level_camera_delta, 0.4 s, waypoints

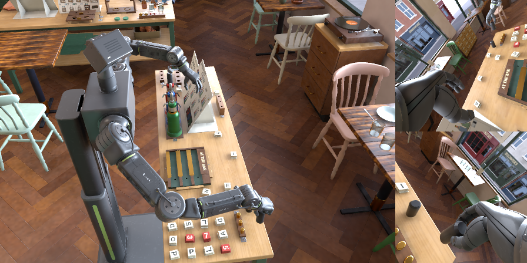R 261 1145 782, 1 100 0, 91 -1 42, 25, tips 13 20 104, 20 58 106, 6 57 105, -8 35 47, -18 35 43. L -33 959 1417, 0 100 0, -92 0 39, 46, tips 13 -10 104, 20 -68 105, 5 -68 105, -9 -34 55, -18 -33 50. Base. Camera 1312, 0 66 75, 100 1 0

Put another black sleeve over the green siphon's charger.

R500495499500500500485t501517496i499491498m500492497r500499500l500500500 L500500500t500500500i500500500m500500500r500500499l500500500 B500500500
